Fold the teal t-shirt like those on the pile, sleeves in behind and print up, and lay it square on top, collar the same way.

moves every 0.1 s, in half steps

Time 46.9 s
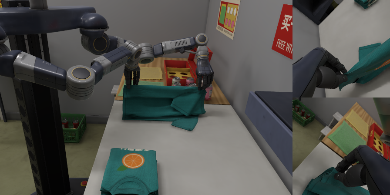C525 R482613526499600500497500600000t516538625i522553626m507552627r487548622l473549610e447575436 L573612529505600500497500600000t515460625i521446626m503448626r487453622l473451609e501580560

hold
hold
hold
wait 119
R497498503 L497498503
R497498507 L497498507
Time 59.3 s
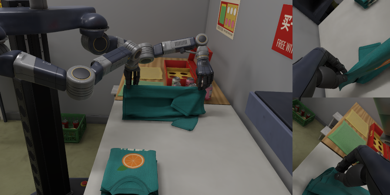C525 R482613526499600500497500600000t516538625i522553626m507552627r487548622l473549610e447575436 L574613529505600500497500600000t515460625i521446626m503448626r487453622l473451609e501580560

R495500511 L495498511
R495500513 L495500511499498497500
R495502513 L495502511e497498507
R496504509 L496502509e500494504
R497508501503500499500 L497506503
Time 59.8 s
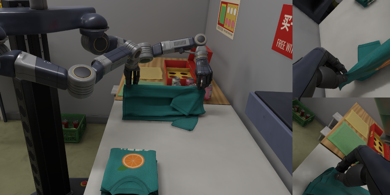C525 R482613530499600500497500600000t516538625i522553626m507552627r487548622l473549610e447575439 L573613532506600500496500600000t515460625i521446626m503448626r487453622l473451609e499579562

R497510497 L497510497502500501500
R497514492 L497514492
R496516490503500499500 L496516490503500499500
R497514486 L497514486504500500500
R496510483504500502500 L498508484504500500500
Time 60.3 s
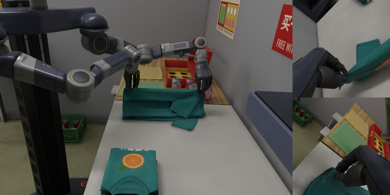C525 R482618527500600502497498600000t516538625i522553626m507552627r487548622l473549610e446578436 L573618530505600502496498600000t515460625i521446626m503448626r487453622l473451609e499581561

R497508477504500502500 L498506478
R498508473504500500500 L498506473503500499500
R499506471504500500500e494508472 L498506469504500500500
R497506471504500500500 L498506469504500500500
R497508471 L497506471504500500500
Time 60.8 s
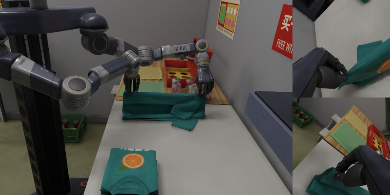C525 R482620520500600506497494600000t516538625i522553626m507552627r487548622l473549610e444582428 L574620523505600506496494600000t515460625i521446626m503448626r487453622l473451609e500583559

R498510473504500502500 L497508475504500500500
R497510475504500500500 L499510476504500500500
R497512477504500500500 L499510476504500500500
R497514475 L497512477
R498514478502500501500 L497512477503500499500
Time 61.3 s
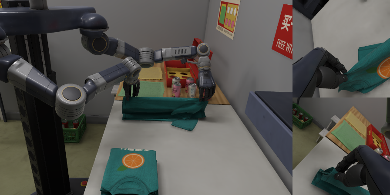C525 R482623513500600510497490599000t516538625i522553626m507552627r487548622l473549610e441586422 L574623516505599510496491599000t515460625i521446626m503448626r487453622l473451609e502585556

R498514480504500500500 L498512480504500500500
R498510484 L498510484
R498508488 L498508488
R497506492 L497504492503500499500e503496499
R498502495500500500500 L497500497
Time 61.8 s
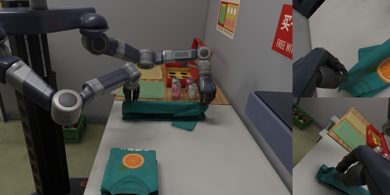C525 R483627510500599512497488599000t516538625i522553626m507552627r487548622l473549610e438589419 L574627512505599512496488599000t515461625i521446626m503448626r487453622l473451609e502586554

L498498499
R496498498
L496498498
hold
hold
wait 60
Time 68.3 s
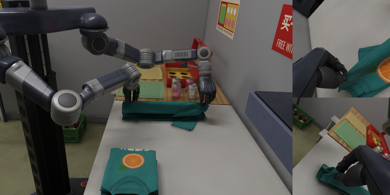C525 R483627509499599512497488599000t516538625i522553626m507552627r487548622l473549610e438590419 L574627512505599513496488599000t515461625i521446626m503448626r487453622l473451609e502585554

R497502497 L498502495
R498508490502500501500 L498506490
R498512484504500500500 L498510484502500501500
R498516480 L498514480504500500500
R497518475504500500500 L497518477504500500500
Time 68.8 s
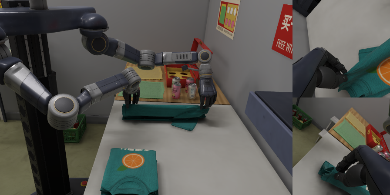C525 R483630505500599514497486599000t516538625i522553626m507552627r487548622l473549610e436592416 L574630508505599515496486599000t515461625i521446626m503448626r487453622l473451609e503586553

R498520473504500500500 L496520474504502500500
R497522475504500500500 L496520472
R497520475e486510486 L498518473504500500500
R498520473504500500500e488510486 L499518476
R498518473 L497518475504500500500
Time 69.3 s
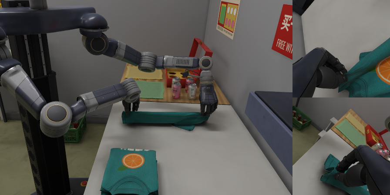C525 R483636498500598519497481598000t516538625i522553626m507552627r487548622l473549610e431597412 L574636501505598518497482598000t515461625i521446626m503448626r487453622l473451609e505588548

R497520475504500502500 L498516473504500500500
R497518475504500500500 L497516475504500500500
R497518475504500500500 L497518477504500500500
R498516478 L499516476504500500500
R499516476504500500500 L499516476504500500500
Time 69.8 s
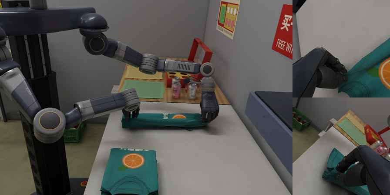C525 R483641492499597522497478597000t516538625i522553626m507552627r487548622l473549610e427601409 L575641494504597522497478597000t515461625i521446626m503448626r487453622l473451609e507589543

R499516476 L498516478504500500500
R498518478504500500500 L497516477504500500500
R497518477504500500500 L497514477
R496516479504500502500 L498514480503500499500
R499512482502500501500 L498512484504500500500
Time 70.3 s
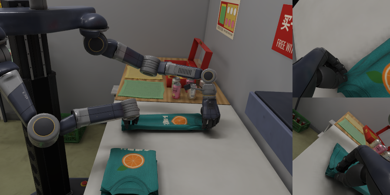C525 R483646486499596527497473596000t516538625i522553626m507552627r487548622l473549610e423604407 L575646489504596526497474597000t515461625i521446626m503448626r487453622l473451609e508590538

R498510488503500499500 L497508486
R497506492 L498504490503500499500
hold
hold
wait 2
R498498499t505543476 L498498499
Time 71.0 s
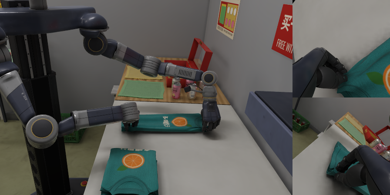C525 R483647484499596528497472596000t516538625i522553626m507552627r487548622l473549610e422605407 L575647487504596527497473596000t515461625i521446626m503448626r487453622l473451609e509590536

R497498497t503531485i498486494m498492495r499507501l498506501 Lt504470485i499515493m501504496r499493501l498493501
R497498497t500502497i499512501m497512499r499517502l497518502 L497496497t501500498i500491500m501488500r499477502l497479502
R497498497t499478500i500526500m498524500r500533501l499531500 L497496497498500499500t500524500i500476500m501476501r499466501l499471501
Rt500470500i499527499m498527499r500524500 L496496498t500531500i499477500m501474500r500477500l501475499
R499496497t500473500i499519498r502512498 L496496498i499481499r502491498
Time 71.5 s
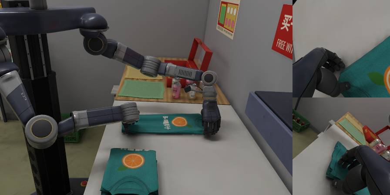C525 R483647484499596528497472596046t515517625i522578626m504578626r487578623l471580610e421605407 L575647486505596527497473596045t515483625i521423626m504423626r486422623l471420610e509590536

R497496497t500489499i499507499r501506498l502507498 Lt500511499i500492499r501495498l502493498
R497496497497500501500 L497496497
R497496497
Rl500501500 L496496498498500499500
R497498497t500501500 L496496498t500499500e504492502
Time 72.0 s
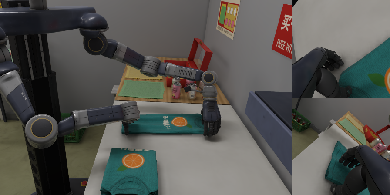C525 R483647483499596526497474596056t515511624i521582625m504582625r488582622l472585609e422605406 L575647486505596526497474597056t515489624i521418626m504418626r487418621l473416609e509590536

R497496497 L497496497e504492500
hold
R499498497498500499500
L498496499
hold
hold
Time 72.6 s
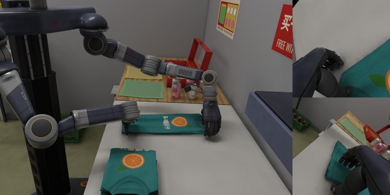C525 R484646482499597526497474597055t515512624i521582625m504582625r488582622l472585609e422604406 L575646485505596526497474597055t515488624i521418626m504418626r487418621l473416609e509589537

hold
R497494501 L496494500
R497490501498500499500 L496488500498500499500
R497484501e507486494 L497484501496500500500
R496482500496500498500 L497480501496498500500
R496476500494502500500 L497476501496498500500
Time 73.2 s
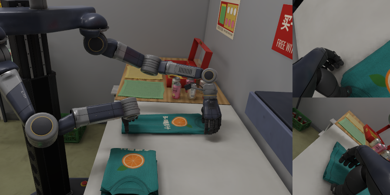C525 R484643482499597524497476597055t515512624i521582625m504582625r488582622l472585609e423602405 L575643485504597524497477597055t515488624i521418626m504418626r487418621l473416609e509589538

R497474501494502500500 L497472503494498500500
R497472501494502500500 L497472503494496500500
R497474501494504500500 L497472503494496500500
R497476501494506500500 L495474507494494500500
R501478498494508500500 L492478510494492500500
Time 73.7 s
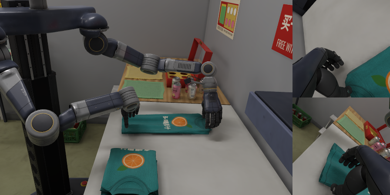C525 R484637482500598518501482598055t515512624i521582625m504582625r488582622l472585609e425599403 L574636486504598518493482598055t515488624i521418626m504418626r487418621l473416609e508588541

R508480497495510502500 L486480518493488501500
R513482495495516502500 L481480529492484503500
R518480492495522502500 L477480540492480503500
R523480492496524505500 L472482547494478504500
R528482490497528507500e513480495 L468484552493474506500e461516547
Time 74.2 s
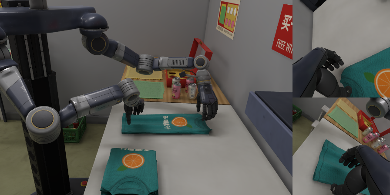C525 R488631481500599513518488598055t515512624i521582625m504582625r488582622l472585609e427595402 L569631495499599511477489597055t515488624i521418626m504418626r487418621l473416609e501592551

R531484489497530507500e513478495 L464484554493472506500e457516547
R533486488498532506500 L462486556493470506500e450522542
R534488490498532506500 L461486553491470505500e448524537
R536490491498532506500 L460490548491470505500
R535492493498530506500 L461492542494470504500
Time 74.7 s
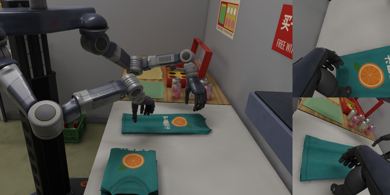C525 R498628478496599511547492588055t515512624i521582625m504582625r488582622l472585609e430590401 L559628509492600502451494587055t515488624i521418626m504418626r487418621l473416609e486599562

R534496497498530506500 L463494532496472505500
R533498499500528506500 L464496524496472505500
R532498502500526506500 L466500520496472505500
R533500505500526504500 L464500520496474505500
R534502506500526504500 L462500519497474503500e458540482
